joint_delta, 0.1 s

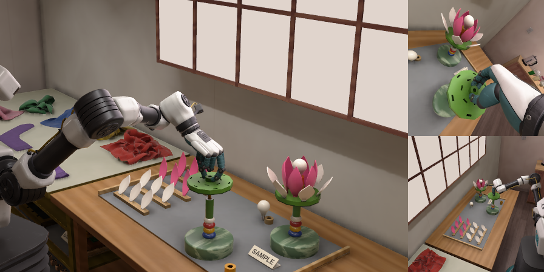R joints 3 135 109 93 -79 108, 460 -520 245, -2 -1 -100, 11 -99 1, 17, tips 15 31 124, 24 63 125, 5 63 125, -10 43 56, -22 42 51. Torso joints 190. Base. Camera -834 -1403 915, 77 54 -33, 58 -82 1

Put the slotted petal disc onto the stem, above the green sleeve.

R494485514479498517485t501518494i499491497m500489495r500500500l501499501 B500500500
